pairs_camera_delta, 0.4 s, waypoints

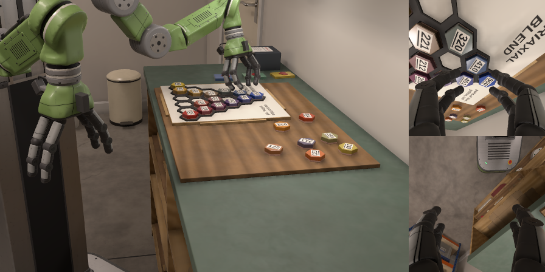R -246 40 912, -2 92 40, 59 -31 74, 126, tips 18 -74 147, 18 74 147, -18 74 147, -18 -74 147. L 131 -172 1604, 21 97 14, 76 -25 60, 55, tips 18 34 147, 18 -38 146, -18 -33 147, -18 33 147. Base. Camera 554, 2 -92 -40

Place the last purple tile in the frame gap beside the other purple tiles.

R: position x=+0 y=+0 z=+0 rotation rx=+0.0 ry=+0.0 rz=+0.0 | L: position x=+1 y=-25 z=-12 rotation rx=-0.1 ry=+0.0 rz=+0.1 grip=-3 thumb thumb_x=+0 thumb_y=+0 thumb_z=+0 index index_x=+0 index_y=+3 index_z=+0 middle middle_x=+0 middle_y=-1 middle_z=+0 ring ring_x=+0 ring_y=+1 ring_z=+0 | base forward=+0 left=+0 turn_left=+0.0
